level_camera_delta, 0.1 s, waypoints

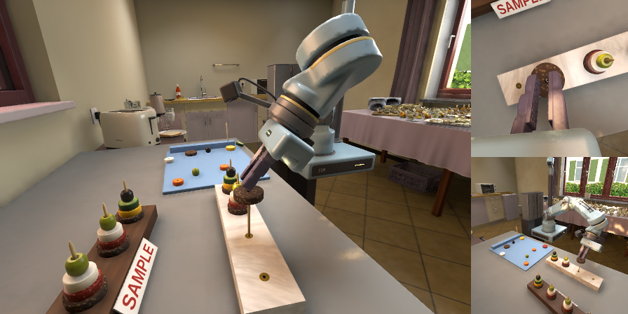R 16 132 302, -59 80 -3, -5 0 100, 12. Camera 269, -1 32 95, 100 4 0

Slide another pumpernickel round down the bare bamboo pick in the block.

R499525501501501500500
